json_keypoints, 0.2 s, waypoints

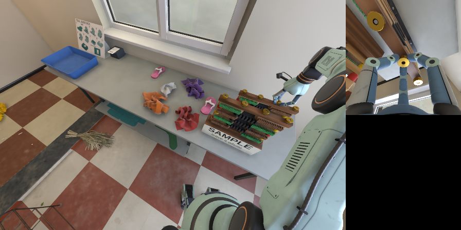R 553 -309 254, 0 0 -100, 17 -99 0, 22, tips 0 -19 146, 17 9 146, -17 10 146. Base. Camera 42 220 774, 54 8 -84, 14 -99 0
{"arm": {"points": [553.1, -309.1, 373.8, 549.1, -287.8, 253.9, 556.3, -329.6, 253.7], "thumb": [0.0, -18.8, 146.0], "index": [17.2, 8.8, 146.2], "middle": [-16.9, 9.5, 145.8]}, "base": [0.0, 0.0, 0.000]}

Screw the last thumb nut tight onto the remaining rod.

{"arm": {"points": [552.9, -308.3, 373.5, 556.8, -295.6, 253.4, 548.4, -321.9, 253.5], "thumb": [0.0, -12.6, 143.1], "index": [7.3, 4.3, 141.9], "middle": [-9.6, 2.9, 141.8]}, "base": [0.4, 0.4, 0.000]}
